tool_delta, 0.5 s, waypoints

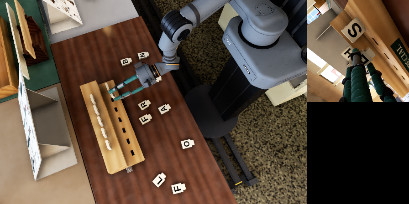R -174 904 408, -88 23 -42, 19 97 12, 42. Base. Camera 1013, 1 93 37, 100 -1 0

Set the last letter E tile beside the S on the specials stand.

R499507510526505503494
